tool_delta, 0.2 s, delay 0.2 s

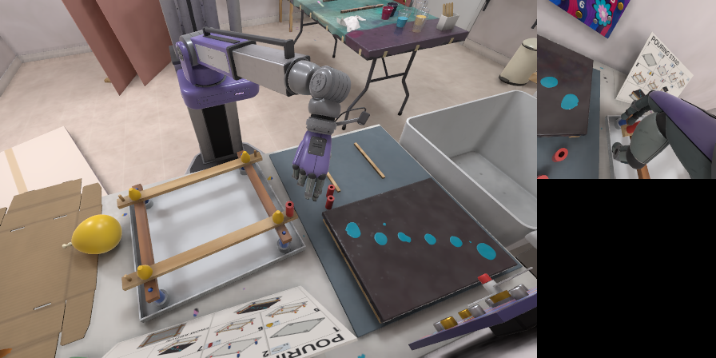R 94 483 379, -5 100 1, -26 0 -96, 42, tips 15 19 122, 24 76 123, 6 76 122, -8 31 78, -18 32 70. Base. Camera 639, -2 76 64, 100 3 0

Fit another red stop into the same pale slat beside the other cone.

R523477513502502535501t500501500i500501500m500499500r500500499l500500500 B500500500
